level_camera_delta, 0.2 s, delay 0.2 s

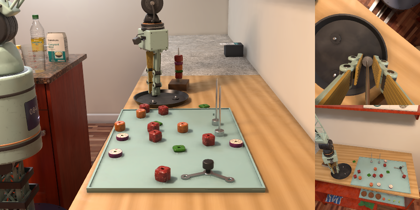R -25 390 1471, -1 100 0, -41 0 91, 27. Base. Camera 1308, -1 30 95, 100 3 0

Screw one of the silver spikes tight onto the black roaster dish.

R500500500500524499512 B500500500
